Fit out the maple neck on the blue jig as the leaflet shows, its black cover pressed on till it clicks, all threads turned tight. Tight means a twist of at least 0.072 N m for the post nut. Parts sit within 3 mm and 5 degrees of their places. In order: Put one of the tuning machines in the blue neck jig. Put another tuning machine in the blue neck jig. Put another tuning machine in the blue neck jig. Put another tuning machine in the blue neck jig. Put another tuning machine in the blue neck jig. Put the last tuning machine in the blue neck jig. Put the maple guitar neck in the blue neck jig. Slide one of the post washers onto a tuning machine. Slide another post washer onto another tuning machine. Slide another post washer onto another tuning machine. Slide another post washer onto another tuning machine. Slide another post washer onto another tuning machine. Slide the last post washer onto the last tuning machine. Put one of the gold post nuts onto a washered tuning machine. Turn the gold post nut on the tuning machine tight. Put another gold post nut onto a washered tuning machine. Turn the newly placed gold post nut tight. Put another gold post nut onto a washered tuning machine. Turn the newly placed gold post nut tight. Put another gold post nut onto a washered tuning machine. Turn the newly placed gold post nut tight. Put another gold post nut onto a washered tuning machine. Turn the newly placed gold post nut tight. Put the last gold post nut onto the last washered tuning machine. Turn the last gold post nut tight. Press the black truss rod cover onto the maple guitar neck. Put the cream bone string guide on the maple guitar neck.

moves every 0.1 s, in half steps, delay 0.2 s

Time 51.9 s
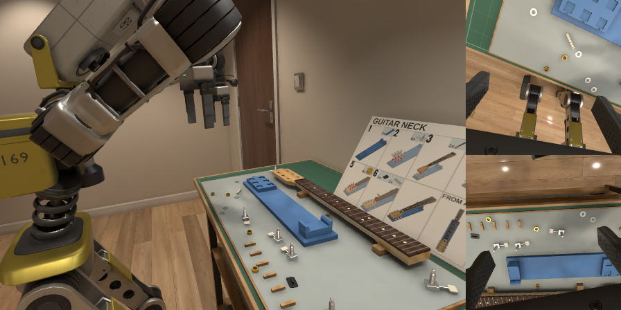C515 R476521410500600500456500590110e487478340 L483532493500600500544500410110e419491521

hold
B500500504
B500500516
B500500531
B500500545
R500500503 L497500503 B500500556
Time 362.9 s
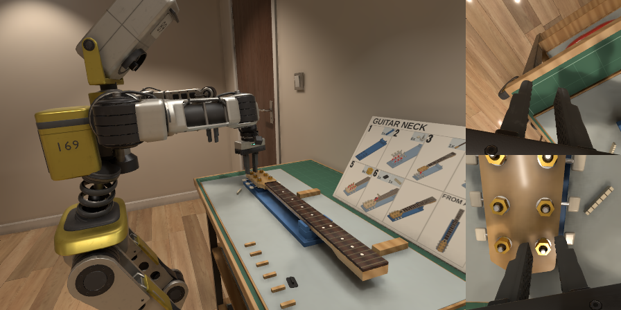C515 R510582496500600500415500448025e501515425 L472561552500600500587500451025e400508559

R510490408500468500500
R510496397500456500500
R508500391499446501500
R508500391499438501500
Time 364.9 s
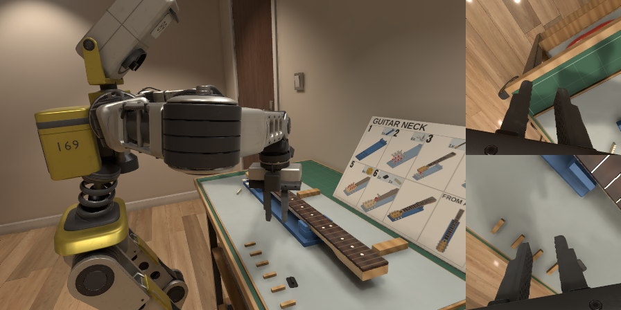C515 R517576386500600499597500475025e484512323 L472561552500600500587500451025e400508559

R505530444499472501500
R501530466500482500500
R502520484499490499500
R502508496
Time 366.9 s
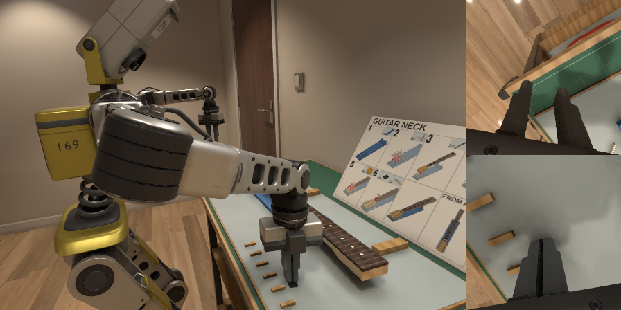C515 R519596364500600500599500510003e472514316 L472561552500600501587500451025e400508559

R500480500
R501460501
R501440504
R500426514
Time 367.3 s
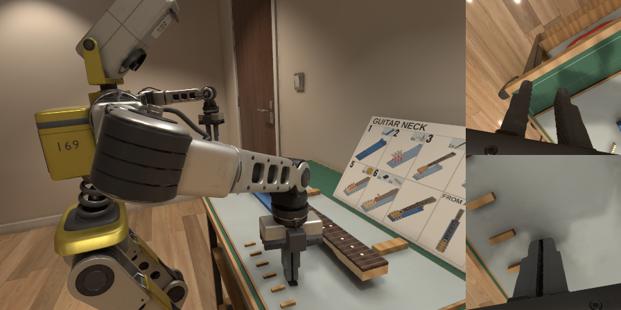C515 R519594364500600500599500510003e472514315 L472561552500600501587500451025e400508559

R500436547
R500456579500498500500
R503478596499496501500
R504494603500496500500e583484556 Le499500499
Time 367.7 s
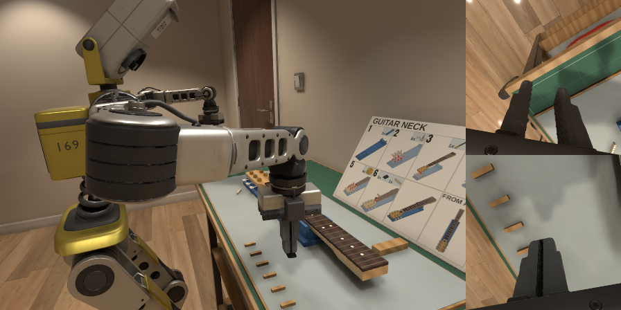C515 R519579369500600501599500510003e472513315 L471561552500600501587500451025e400508559

R502500608500496500500e581478566
R501500606501494499500e576484572
R501500606503494500500e570490580
R504500606501494501500e565486587
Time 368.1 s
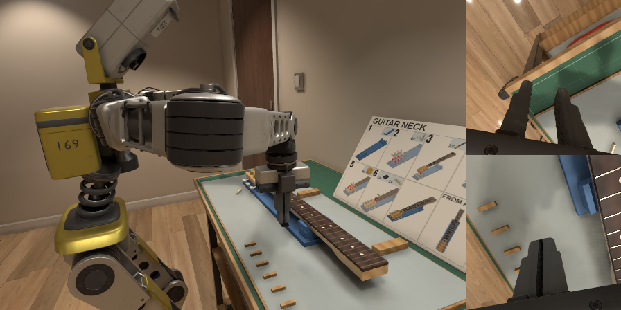C515 R520576392500600499599500513003e490510327 L472561552500600501587500451025e400508559

R502500605500494500500e558492591
R501500606501494499500e549496596
R501500606501492499500
R502500605501492499500
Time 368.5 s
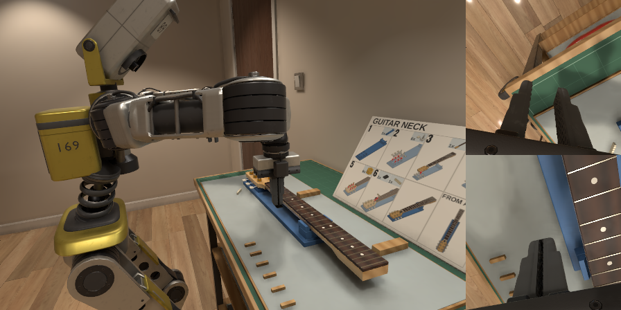C515 R521577415499600499598501518003e505508347 L472561552500600501587500451025e400508559

R502500605501494499500
R502500605500494500500
R501500606
R501500603503496500500
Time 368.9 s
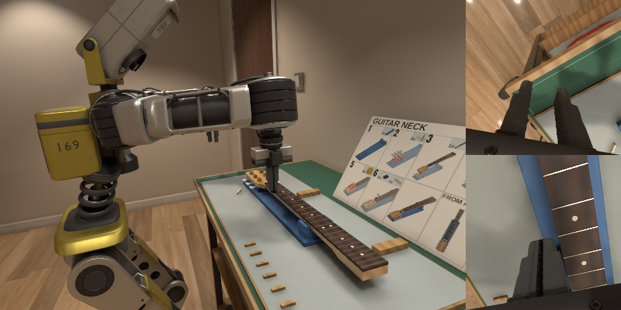C515 R522577439500600500597500523003e513508369 L472561552500600501587500451025e400508559

R501500592503496500500
R502500578501496499500
R502502558
R503502538
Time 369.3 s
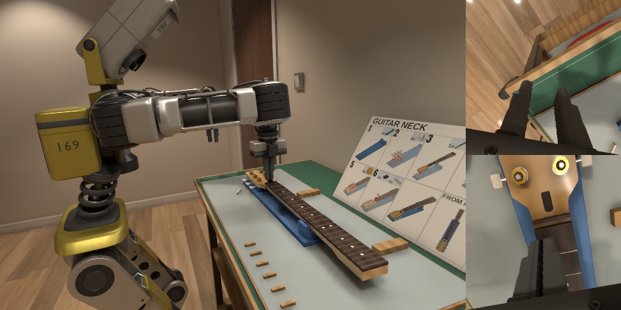C515 R522577461499600500596501526003e514510391 L472561552500600501587500451025e400508559

R501500518
R500500506
hold
hold
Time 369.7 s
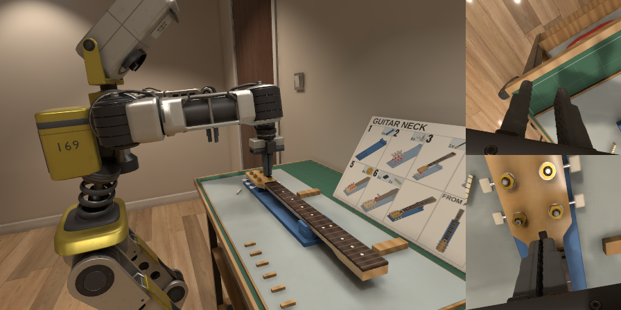C515 R523577471500600500596500527003e512511400 L472561552500600501587500451025e400508559

R501510499
R500522497
R500526497
R500522500
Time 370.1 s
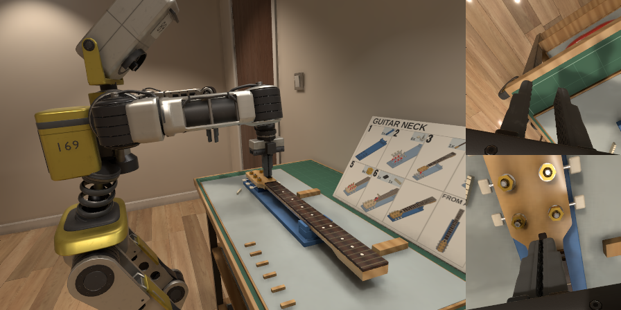C515 R523578471500600500596500527003e512511400 L472561552500600501587500451025e400508559

R500516500
R500512500
R501506499
hold
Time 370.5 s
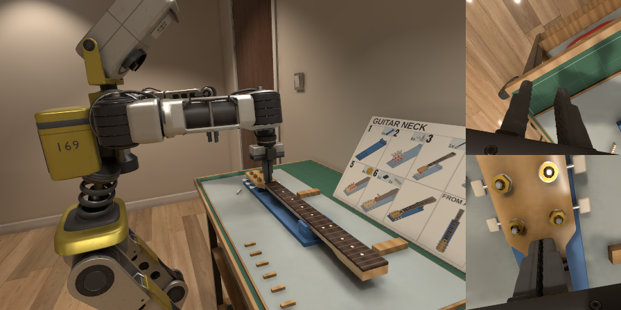C515 R523583471500600500596500527003e512514401 L472561552500600500587500451025e400508559

hold
R501506499
R501510499
R501512499
R501516499
R501520499
R501522499
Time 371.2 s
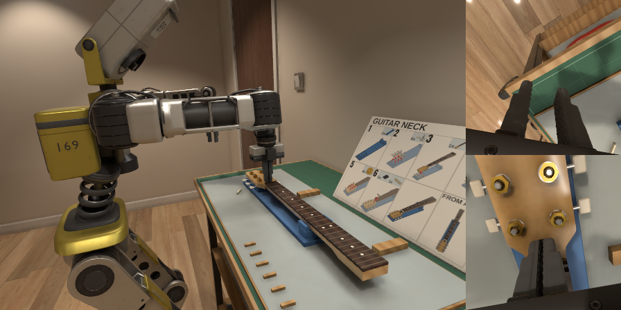C515 R523583471500600500596500527003e512514401 L471561552500600501587500451025e400508559

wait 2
R501514499
R501508499
R501502499
R501498499
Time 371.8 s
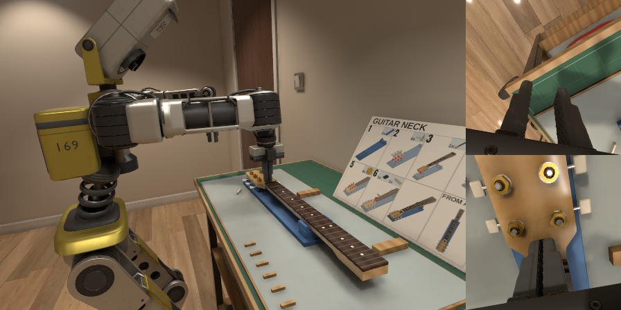C515 R523583471500600500596500527003e512514401 L471561552500600501587500451025e400508559

R501496499
hold
hold
R500500500500500500500
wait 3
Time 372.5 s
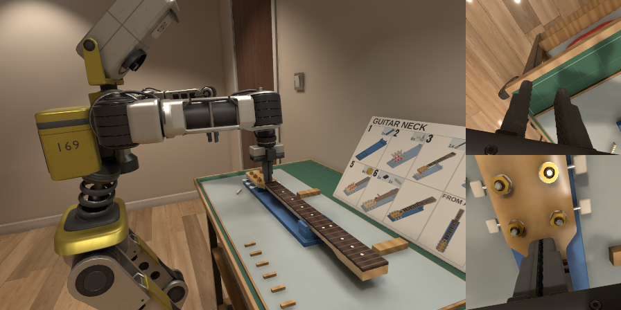C515 R523583471500600501596500527003e512514401 L472561552500600501587500451025e400508559

R500500500500500500513
hold
hold
hold
R500492500
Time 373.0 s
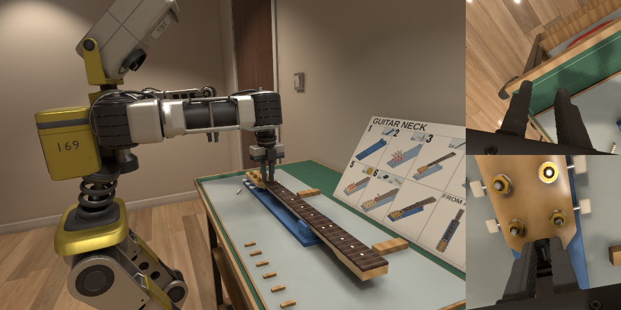C515 R523583471500600501596500527016e512514400 L472561552500600501587500451025e400508559

R499476499
R489466505497504500500
R463470519497514500500
R440482532500532500500
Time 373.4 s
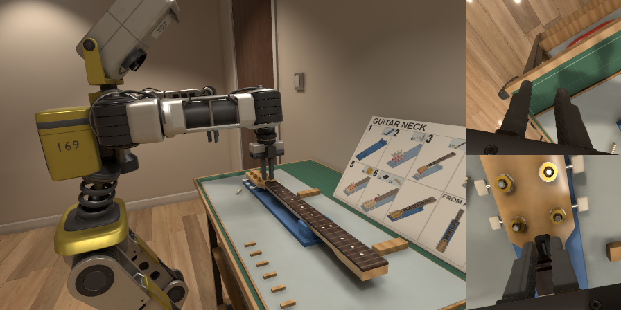C515 R522580471500600500596500527016e512513400 L472561552500600501587500451025e400508559

R424494539500556500500
R420506540500570500500
R431520535500568500500
R450530525500554500500
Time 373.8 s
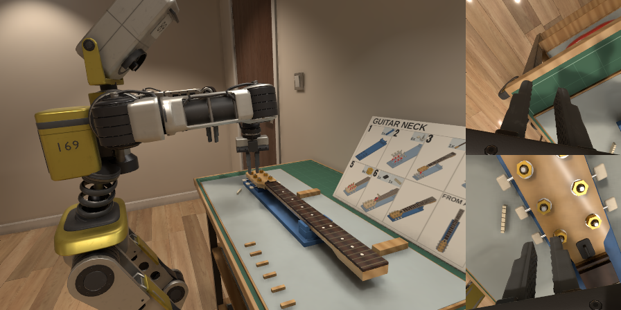C515 R508576478500600500600500495016e511510406 L472561552500600501587500451025e400508559

R466532516500536500500
R481524509500520500500
R493512504
hold
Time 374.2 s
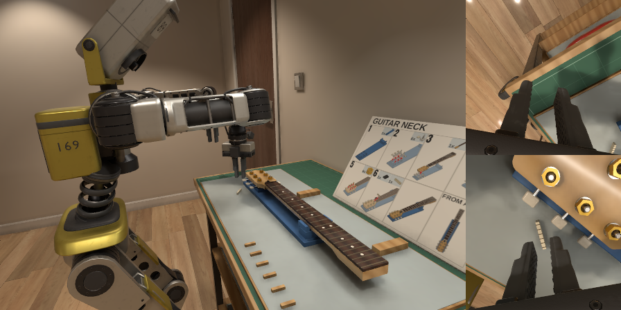C515 R498583483500600499592500461016e508513413 L472561552500600501587500451025e400508559

hold
R496514493
R495528486500498500500
R493538484500496500500
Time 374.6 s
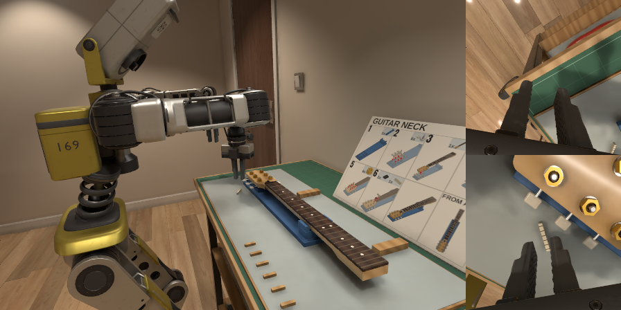C515 R498584484500600500591500459016e508514414 L472561552500600501587500451025e400508559

R493542487
R496536493501498501500
R500524497
R500514500
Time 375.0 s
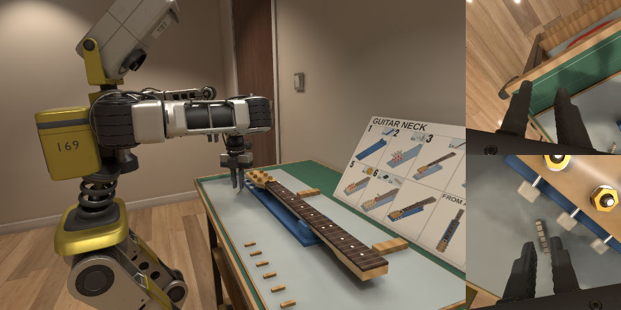C515 R496592480500600500592500461016e508518412 L472561552500600500587500451025e400508559

R500504500
hold
hold
R500500500500500500484
hold
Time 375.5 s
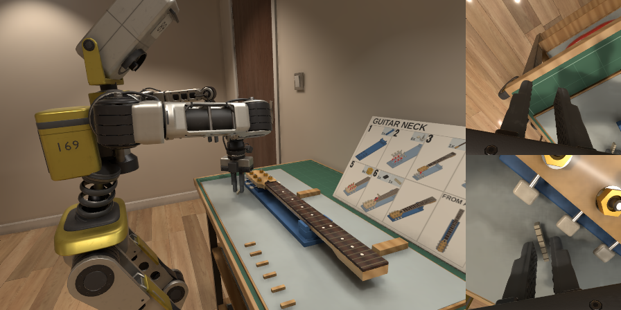C515 R496595480499600500592501461016e508520412 L472561552500600501587500451025e400508559

hold
hold
R500496500
R500482500
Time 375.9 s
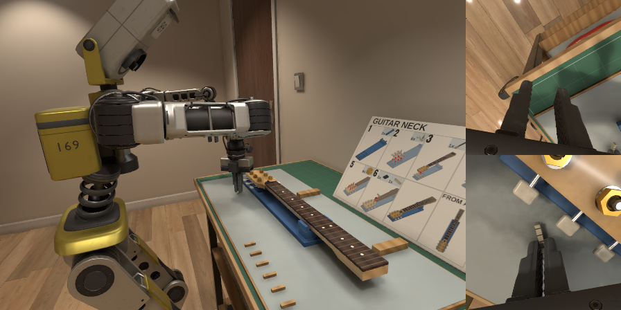C515 R496595480499600500592501461004e508520412 L472561552500600501587500451025e400508559

R500462500
R504442499
R510430493499504499500
R533434480500522500500
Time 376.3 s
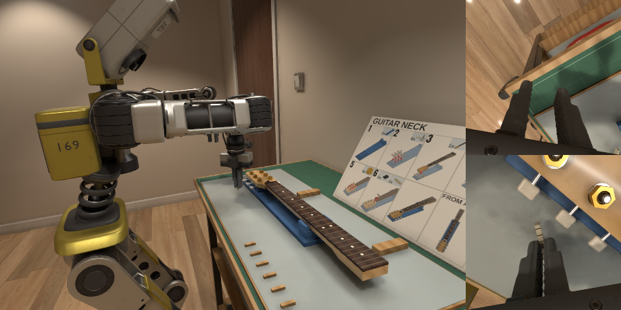C515 R496589480499600500592501461004e509517411 L472561552500600500587500451025e400508559

R561450465500542500500
R572470457500566500500
R572486457500582500500e513486455
R568494458499580499500e510490461
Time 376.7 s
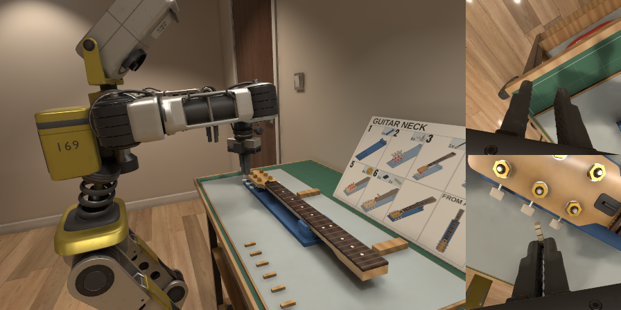C515 R506576474500600500581500441004e511510405 L472561552500600500587500451025e400508559

R562496464499570499500e507494466
R548498472499550499500e504494475
R533498480500528500500
R517498489500512500500
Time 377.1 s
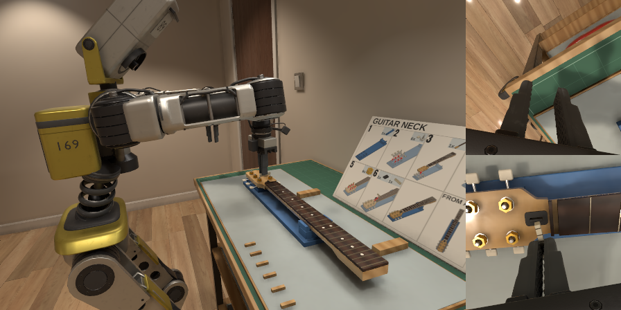C515 R520574465500600500535500406004e513508395 L472561552500600501587500451025e400508559

R506500497
hold
hold
hold
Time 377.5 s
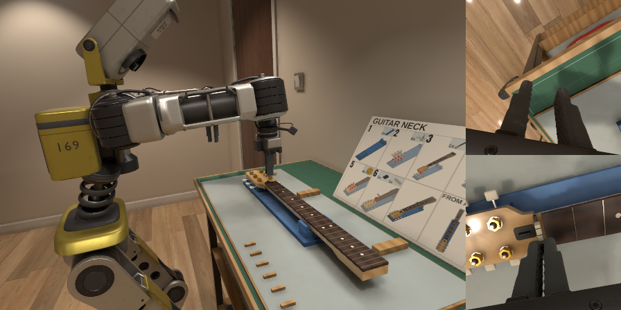C515 R523574464500600500527500404004e514507393 L472561552500600501587500451025e400508559

hold
R500512500
R500522500
R500528500
R500526500
